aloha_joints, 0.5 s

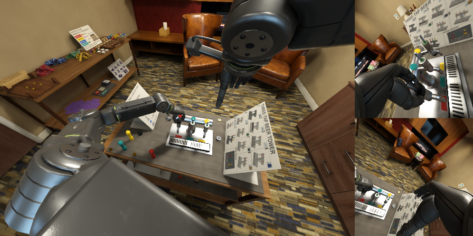R joints 149 9 -111 110 106 -67 94, 408 57 569, 0 0 -100, 100 0 0, 81, tips 13 -10 103, 18 89 104, 3 90 105, -11 90 102, -24 88 86. L joints 33 57 -48 102 61 -49 1, 516 254 211, 0 0 -100, -84 55 0, 27, tips 14 -19 104, 20 -58 105, 5 -58 105, -8 -33 51, -17 -33 47. Torso joints 927. Base. Camera 122 40 773, 56 32 -77, 49 -87 0
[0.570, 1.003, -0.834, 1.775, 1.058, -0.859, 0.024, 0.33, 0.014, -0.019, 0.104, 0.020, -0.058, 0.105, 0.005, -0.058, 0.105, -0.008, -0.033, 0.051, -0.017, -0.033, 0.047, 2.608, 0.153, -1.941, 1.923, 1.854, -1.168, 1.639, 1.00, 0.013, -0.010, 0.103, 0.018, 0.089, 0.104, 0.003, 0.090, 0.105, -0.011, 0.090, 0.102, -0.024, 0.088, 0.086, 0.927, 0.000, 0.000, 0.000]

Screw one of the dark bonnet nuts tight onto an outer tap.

[0.639, 0.979, -0.855, 1.643, 1.406, -0.914, -0.530, 0.14, 0.015, -0.046, 0.094, 0.018, -0.044, 0.101, 0.005, -0.043, 0.100, -0.008, -0.034, 0.048, -0.018, -0.034, 0.043, 2.609, 0.153, -1.940, 1.925, 1.855, -1.168, 1.640, 1.00, 0.013, -0.010, 0.103, 0.018, 0.089, 0.104, 0.003, 0.090, 0.105, -0.011, 0.090, 0.102, -0.024, 0.088, 0.086, 0.927, 0.000, 0.000, 0.000]
